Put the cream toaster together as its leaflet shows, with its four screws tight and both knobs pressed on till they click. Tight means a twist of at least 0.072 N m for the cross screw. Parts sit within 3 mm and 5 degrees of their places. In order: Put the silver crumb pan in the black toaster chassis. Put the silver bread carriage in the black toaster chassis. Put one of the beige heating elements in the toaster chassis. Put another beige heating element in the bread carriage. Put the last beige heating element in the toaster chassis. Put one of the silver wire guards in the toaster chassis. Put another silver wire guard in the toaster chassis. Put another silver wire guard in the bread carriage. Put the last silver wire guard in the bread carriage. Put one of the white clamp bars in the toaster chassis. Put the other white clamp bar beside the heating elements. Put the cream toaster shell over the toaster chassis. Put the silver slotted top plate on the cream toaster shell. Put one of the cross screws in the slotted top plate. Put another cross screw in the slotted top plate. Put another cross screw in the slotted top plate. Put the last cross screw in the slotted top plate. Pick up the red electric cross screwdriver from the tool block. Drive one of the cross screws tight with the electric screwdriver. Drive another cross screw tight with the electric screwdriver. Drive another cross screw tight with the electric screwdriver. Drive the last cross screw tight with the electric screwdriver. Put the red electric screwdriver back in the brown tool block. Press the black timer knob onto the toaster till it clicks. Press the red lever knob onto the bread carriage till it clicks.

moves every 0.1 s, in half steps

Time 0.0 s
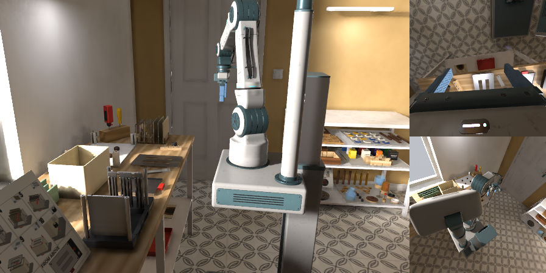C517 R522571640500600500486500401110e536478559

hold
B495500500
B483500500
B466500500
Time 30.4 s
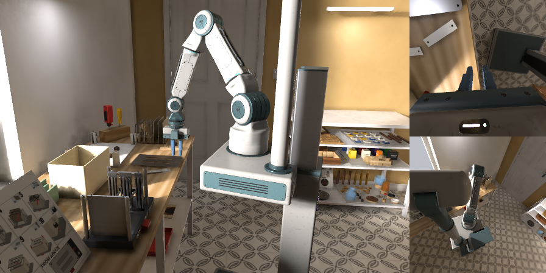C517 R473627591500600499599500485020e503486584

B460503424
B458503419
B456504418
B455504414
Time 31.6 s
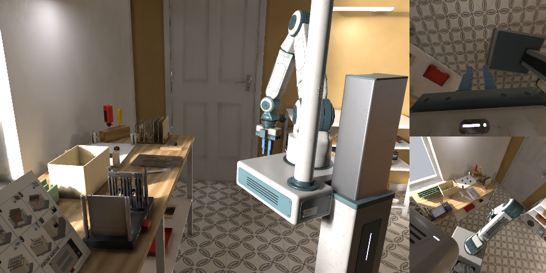C517 R576627596499600499563500423020e593486570

B457504419
B459504423
B462504428
B464503433
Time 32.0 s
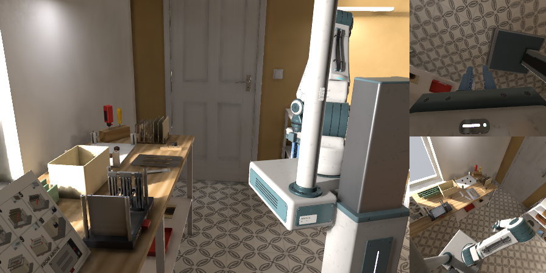C517 R605627583499600499544500410020e617486553

B467503440
B469503445
B472502449
R499500502 B476502457
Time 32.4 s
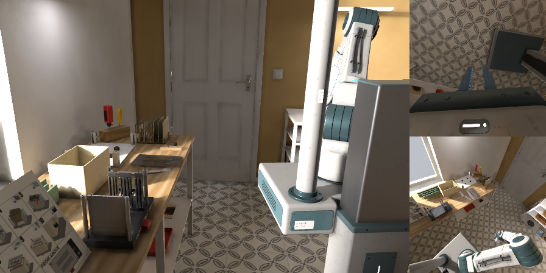C517 R624627569499600500529500404020e631486537

B480502464
B483502469
B487501476
B491501484
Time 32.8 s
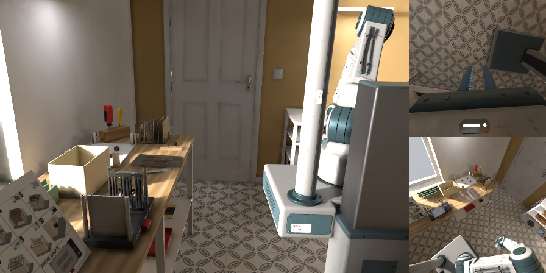C517 R632626560499600500521500402020e638486527

R497500501 B495501491
B500501495
B508501497
B519501497
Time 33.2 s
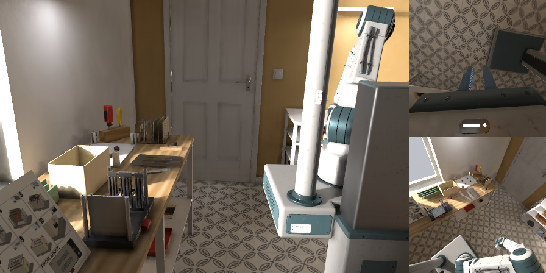C517 R632626561499600500521500402020e638486527

B530501495
B541500490
B550500488
B558499489
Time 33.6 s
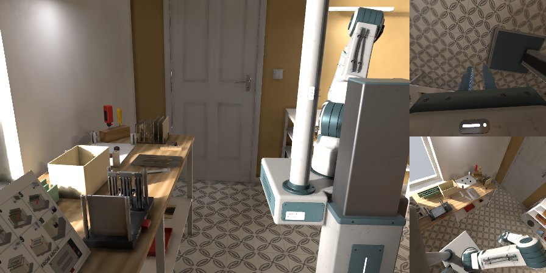C517 R632626579499600500522500402020e638486542

B564499491
B569499492
B572498494
B572498494
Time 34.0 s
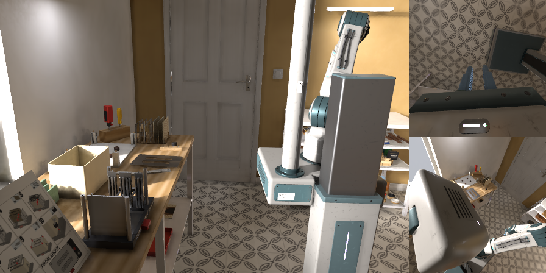C517 R633627607499600500521500402020e639486569

B570498495
B566498498
B562498499
B555498500
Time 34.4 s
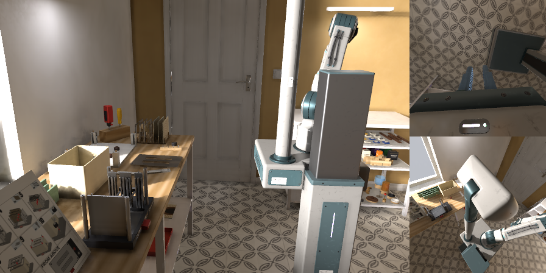C517 R635627633499600500520500402020e640486596

B546498501
B536499502
B525499504
B514499504
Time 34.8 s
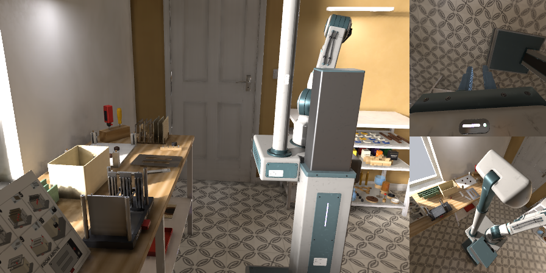C517 R635627647499600499520500402020e641486612

hold
hold
hold
hold
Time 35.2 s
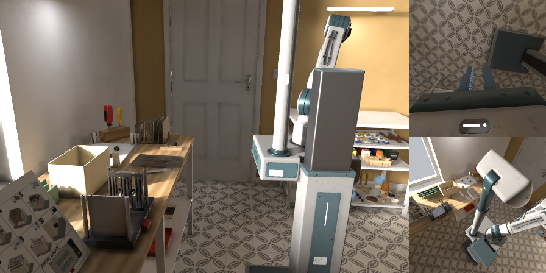C517 R635627647499600500520500402020e641486614

hold
B501500501
B503500506
B507500514
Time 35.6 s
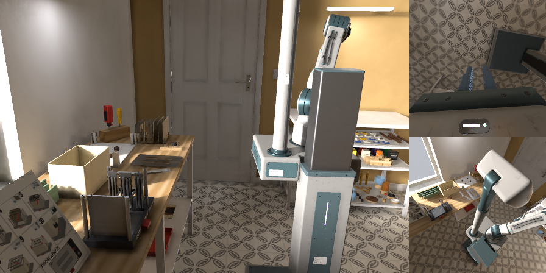C517 R634627648499600500521500402020e640486614

B511500522
B514500530
B517501538
B521501545
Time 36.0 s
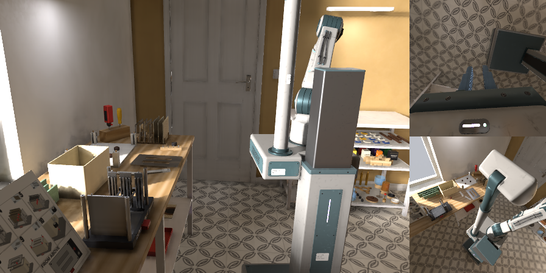C517 R625626656499600500529500404020e635486622

R497500501 B525501551
B528502556
B530502564
B533502569
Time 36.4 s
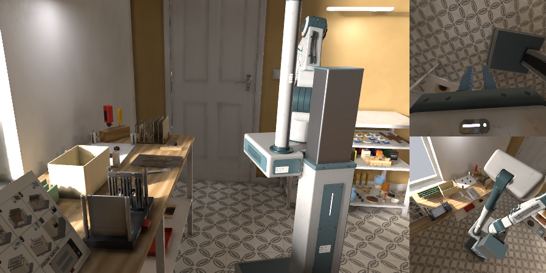C517 R607627669499600499544500410020e623486636

B536503572
B538503577
B540503581
R498500499 B541504583
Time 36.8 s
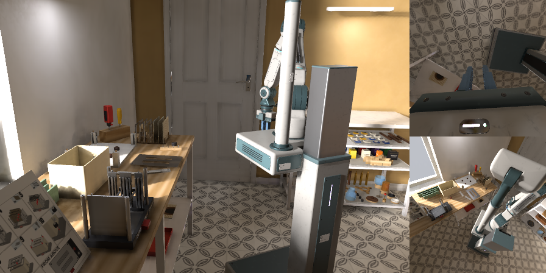C517 R580626682499600499562500422020e603486652

B543504587
B544504589
B545504589
B545505591
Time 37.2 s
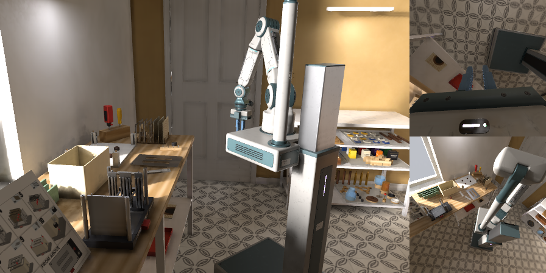C517 R545627688499600499580500440020e575486665

B546505590
B546505588
B545504586
B544504585
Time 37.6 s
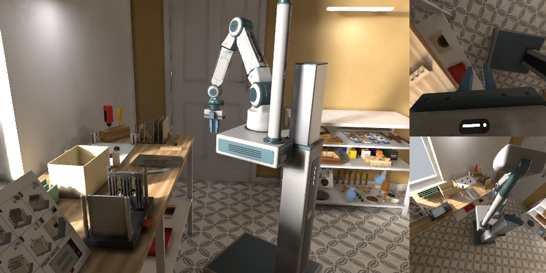C517 R509627686500600499593500462020e544486672

B543504584
B542504582
B540504579
B538504574
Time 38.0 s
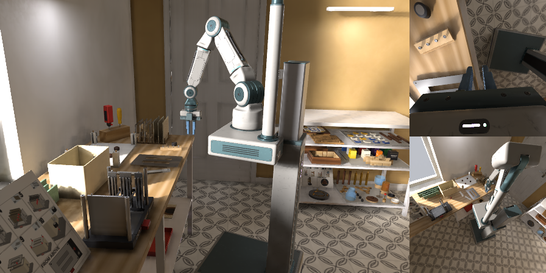C517 R477627676500600499599500485020e514486670

B536503570
B534503564
B531503559
B528503555
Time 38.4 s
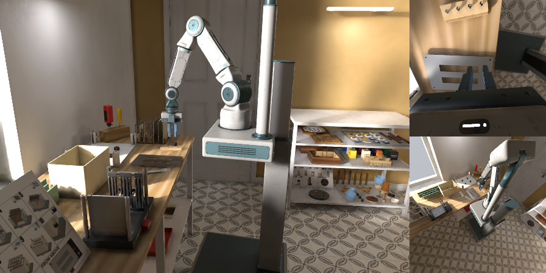C517 R454627662500600499600500504020e491486664

B525502548
B522502540
R501500503 B518502534
B515502528
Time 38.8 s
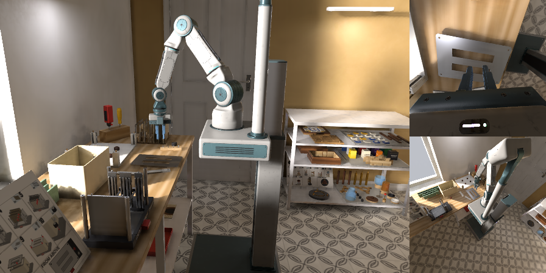C517 R441627652500600499599500516020e476486657

B511502521
B508501514
R502500501 B504501508
hold
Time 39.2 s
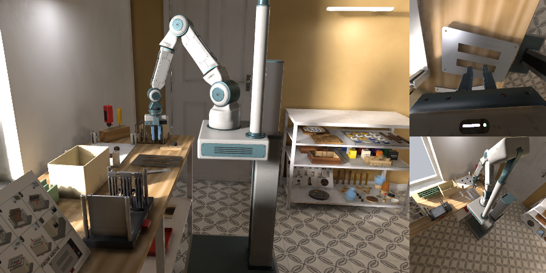C517 R437627649500600499598500519020e471486654

hold
hold
hold
R502496527500502500500 B500500500
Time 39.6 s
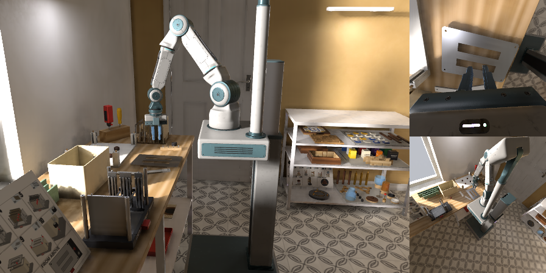C517 R437627649500600499598500519020e471486654

R504490557500504500500
R505486596500508500500
R509482617500510500500
R507480630500512500500
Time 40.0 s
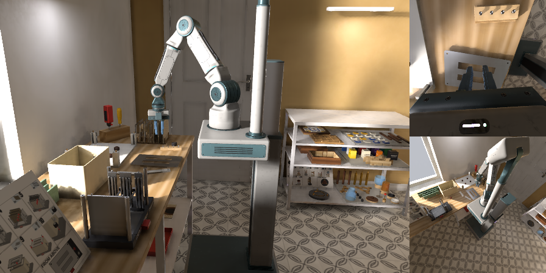C517 R439623669500600499599500513020e479487665

R508478633500510500500
R508480633500510500500
R508480633500512500500
R508480633500512500500
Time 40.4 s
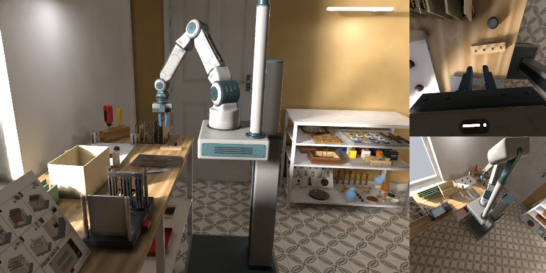C517 R440619697500600499600500505020e489490677

R509478634502510501500
R509478634502510501500
R508478633502512501500
R506480632500512500500
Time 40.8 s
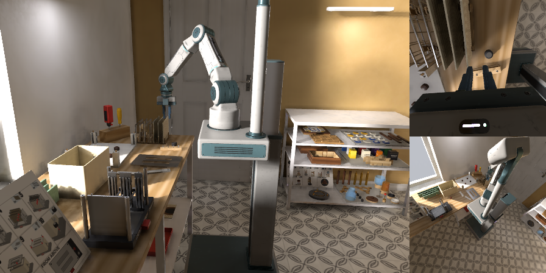C517 R442615724499600499600501498020e496496687

R508482626501510498500
R507484604503508499500
R505488574502506501500
R501494539
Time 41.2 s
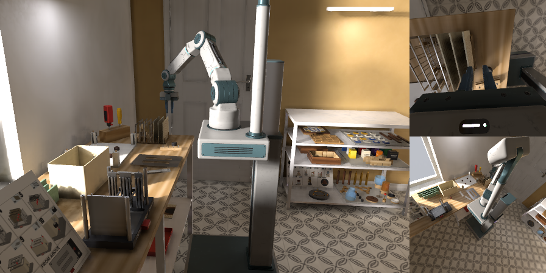C517 R443612743499600499600501493020e498503695

R500498514
hold
hold
hold
hold
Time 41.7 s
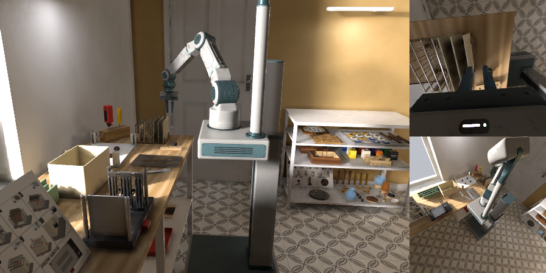C517 R443612744499600499600501493020e498504695

hold
R497500501
hold
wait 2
R485518502
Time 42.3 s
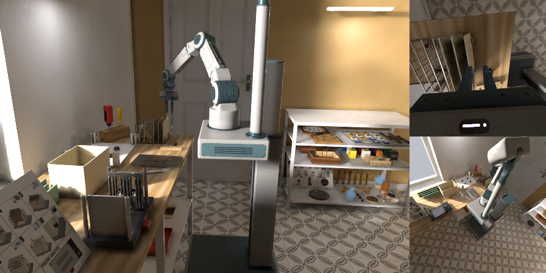C517 R443612744499600499600501493020e498504695

R471538505
R468550506
R476548504
R487544501
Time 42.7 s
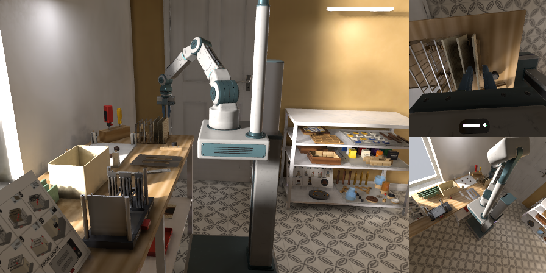C517 R437621745499600499600500493020e493512698

R496540500
R500526500
hold
hold
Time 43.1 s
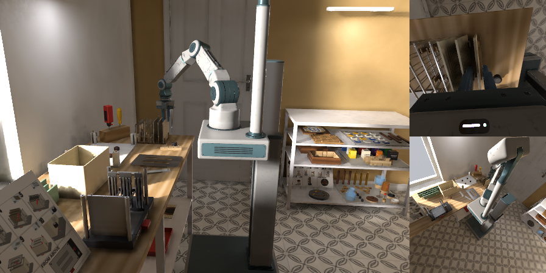C517 R437626745499600499600501493020e491515700

R500500500501500498480
hold
hold
hold
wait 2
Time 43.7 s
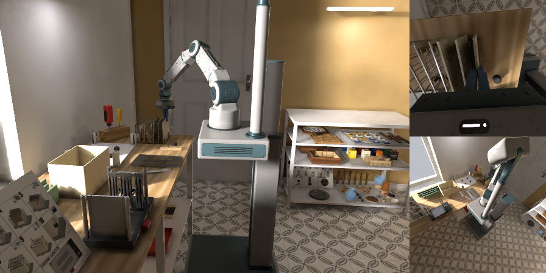C517 R437626745500600500600500493003e491515699

R500476500
R500450500
R500428500
R501416498
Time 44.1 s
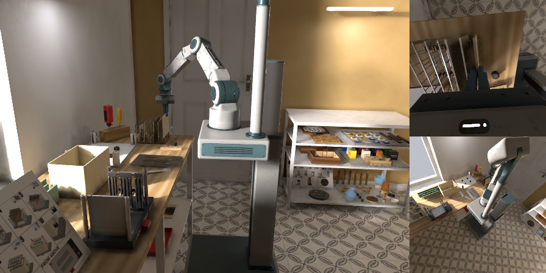C517 R437616745500600500600500493003e493510697

R499396497
R498380489
R497386460
R493406425497500501500
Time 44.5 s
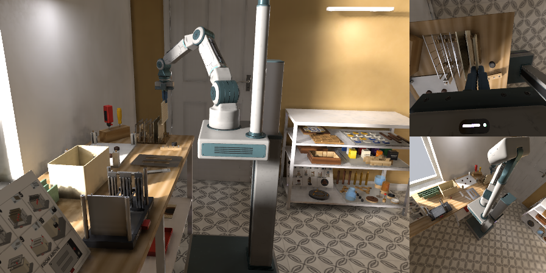C517 R436594740500600500600500493003e496498690

R492442393
R490472375
R488492367
R489494365e505454439
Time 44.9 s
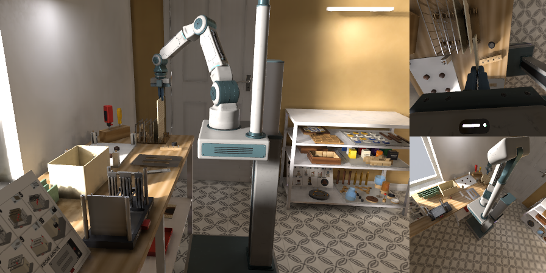C517 R434588718500600499600500493003e498485676

R492494364
R492494364497498501500
R489494365
R488494367
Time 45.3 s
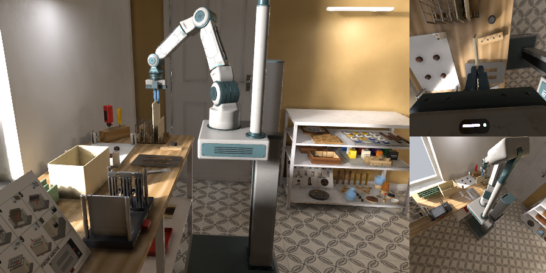C517 R432587687500600499600500493003e499477663

R489494365498500499500
R489494365
R489494365
R491494366497500501500
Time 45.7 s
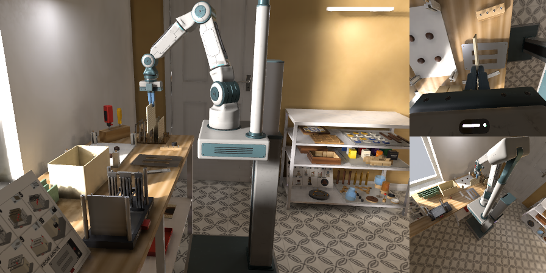C517 R430586660500600498600500493003e498472651

R491494366
R489494368
R489494365
R489494365498500499500
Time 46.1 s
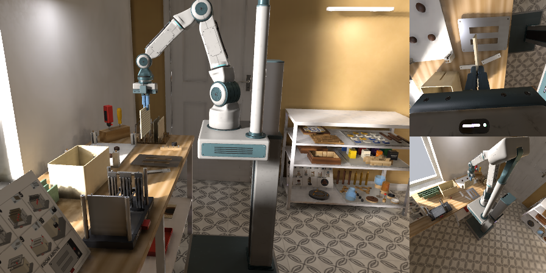C517 R428585632500600498600500493003e496470641

R489494365
R488494367496498500500
R488494367
R489492368
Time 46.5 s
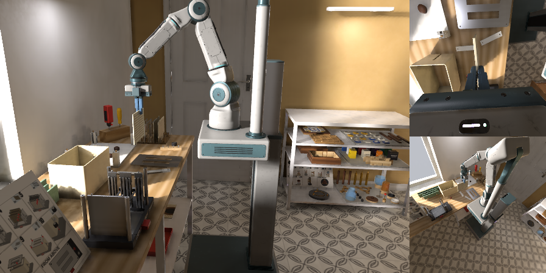C517 R426584608501600496600499494003e491471634

R491494366
R489494365e453518470
R489494365497500501500
R488494367
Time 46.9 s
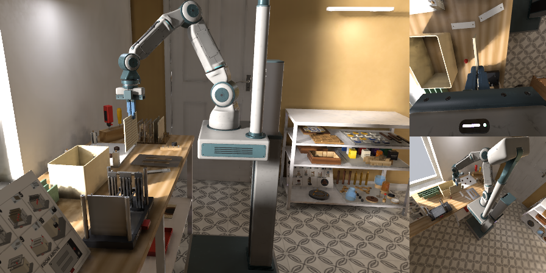C517 R423582577501600495600499494003e481474627

R489494365
R489494365
R489494365497500501500
R491494366
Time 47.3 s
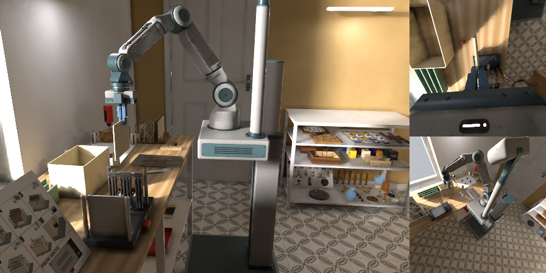C517 R421581549501600495600498494003e470480615

R491494366
R491494366
R489494365497500501500
R489494368
